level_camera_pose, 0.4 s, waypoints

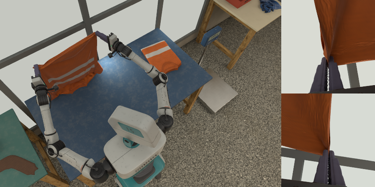R -265 1100 1088, -78 4 63, -3 -100 3, 3. L -628 1133 821, -37 4 93, 2 100 -3, 4. Base. Camera 1684, 2 87 49, 100 -3 0
R434775522422504563497400503003 L343783455463504593502600497004 B500500500

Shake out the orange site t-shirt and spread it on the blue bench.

R444791508424521561484402514001 L353799443463521591508598480004
